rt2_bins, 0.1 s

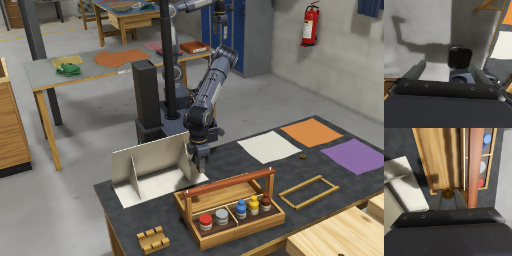R -140 -606 227, 0 0 -100, -8 -100 0, 29. L 407 272 483, 0 0 -100, 0 -100 0, 110. Base. Camera -620 -1711 1060, 33 81 -48, 92 -40 -4

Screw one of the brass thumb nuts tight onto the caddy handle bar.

0 116 119 130 128 128 129 198 128 128 128 128 128 128 0 128 128 128
